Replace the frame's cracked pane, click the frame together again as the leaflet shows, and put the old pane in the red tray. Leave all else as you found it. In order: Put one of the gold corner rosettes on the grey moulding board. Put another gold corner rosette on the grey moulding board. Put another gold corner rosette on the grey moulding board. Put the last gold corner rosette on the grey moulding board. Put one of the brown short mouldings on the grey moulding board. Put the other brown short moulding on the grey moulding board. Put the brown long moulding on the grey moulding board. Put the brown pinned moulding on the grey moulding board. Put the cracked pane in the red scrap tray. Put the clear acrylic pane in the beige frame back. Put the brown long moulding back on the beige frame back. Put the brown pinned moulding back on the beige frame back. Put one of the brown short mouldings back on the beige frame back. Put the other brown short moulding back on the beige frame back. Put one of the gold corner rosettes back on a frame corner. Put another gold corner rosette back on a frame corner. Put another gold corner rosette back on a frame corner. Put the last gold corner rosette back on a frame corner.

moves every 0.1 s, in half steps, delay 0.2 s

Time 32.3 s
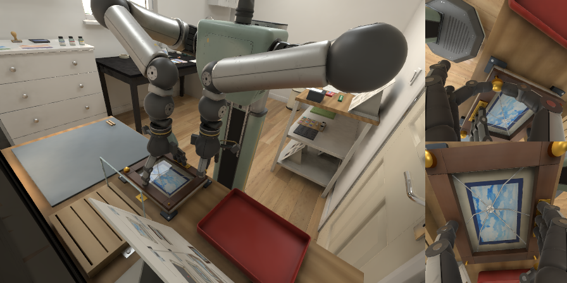C533 R471608370502600502560497580126t500427645i523572647m500571647r477572647e427504418 L505608371500600500475500403012t500517628i523422645m500488631r477422645e558506331

L498500501
Rm500498501r500496501
hold
Rt500503501
R501510504t500501501i500498502m500500501r500498502
R501492504t500500501i500499502e506486501 L500498500
R494472509m500501501e499478508 L493490507
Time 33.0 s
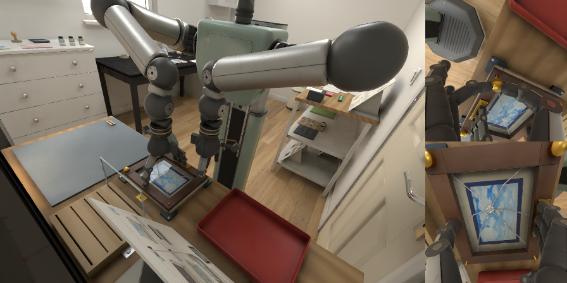C533 R471608370502600502560497580126t500427645i523571646m500571646r477571646e427504418 L505607371500600500475500403012t500517628i523422645m500488631r477422645e559506331

R483452517i500501500m500501500r500500501e485468523 L479480519500504500500
R463456534t500499499i500502499r500502499 L459482536500508500500
R435476551r500503499 L437490552499512498500
R419494562m500501499 L420496564499516498500e395494532
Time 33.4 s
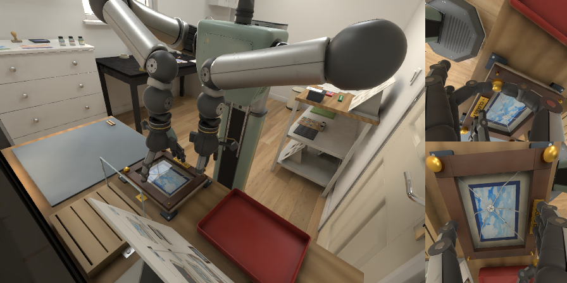C533 R469602372501600502560498580126t500426646i523571648m500572647r477571648e423497423 L502605373500600500473500404012t500517628i523422645m500488631r477422645e553504333

R414500566 L417500566500516500500e397494541
R417500563 L420500564501516502500
R420498564 L425500563501516502500
R420498564e453496580 L423498564498516501500
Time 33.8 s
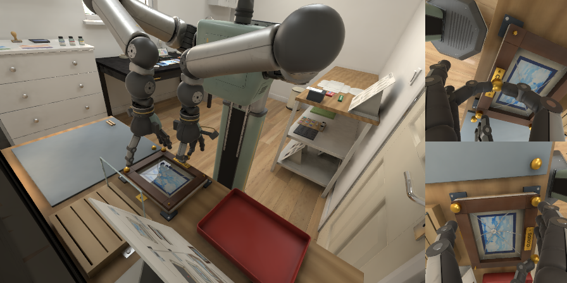C533 R454600383502600501560498580126t500426645i523573647m500572647r477573647e413496435 L487604384501600500464500407012t500517628i523422645m500488631r477422645e536503339

R420500564e461496579 L420498564498514501500
R420500564 L422500563501514502500
R419498562 L422500563501516502500
R421498561 L424500562501516502500
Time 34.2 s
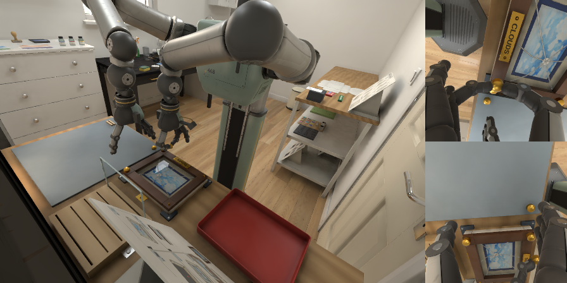C533 R436600396501600501560498580126t500426645i523573647m500573646r477573647e402495453 L470604398500600499453500412012t500517628i523422645m500488631r477422645e517503351

R424498562 L424502562500516500500
R435498553e488504562 L440518550498512501500
R450498540 L460546533500508503500
R472498522 L482560516
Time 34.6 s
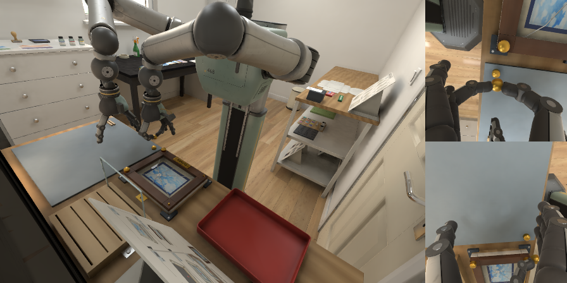C533 R416600412502600501560498580126t500425645i523573647m500573646r477573647e395497476 L450605413501600500442500418012t500517628i523422645m500488631r477422645e500506369

R490498507503500500500 L497556502501502502500
R500498500 L502540499e491522509
L503528498
L503514500
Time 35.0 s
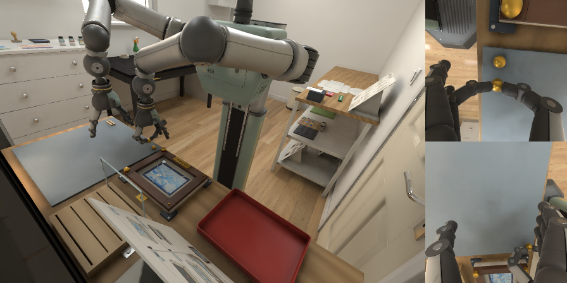C533 R410600416502600502560498580126t500425645i523573647m500573646r477573647e394498479 L446616416500600500440500420012t500517628i523422645m500488631r477422645e497512372

hold
Lt500488493m500520486
Lm500521486
Lt500487493
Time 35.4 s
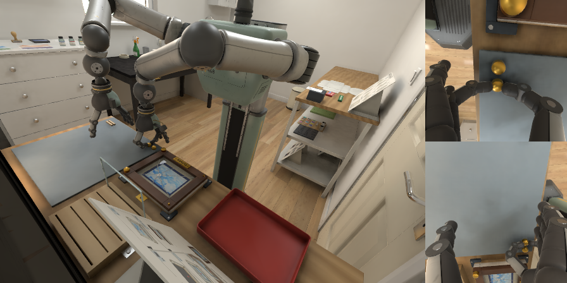C533 R410600416502600502560497580126t500425645i523573647m500573646r477573647e394498479 L446619415500600500440500420012t500517628i523422645m500488630r477422645e496514372

Lm500522485
hold
R504498499
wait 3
Ri500502499r500502499
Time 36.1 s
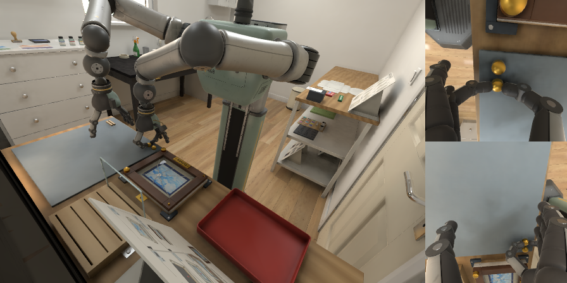C533 R410600416502600502560497580126t500425645i523573647m500573646r477573647e394498479 L446619415500600500440500420012t500517628i523422645m500488630r477422645e496514372

Ri500510496r500510496
Rt500499500i500514493m500501500r500517492
Ri500519490r500517491
Ri500518489r500516490
Ri500516489r500512491
Ri500511491r500511491
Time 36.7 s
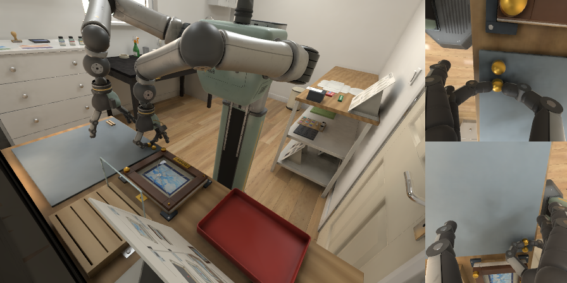C533 R410600416502600502560497580126t500425645i523589639m500574646r477589640e394498479 L446619415500600500440500420012t500517628i523422645m500488630r477422645e496514372

Rr500508494
Ri500503497
Rt500504500m500496500 Lt500493497m500512494
Rt500508500m500492500 Lt500500499m500501500
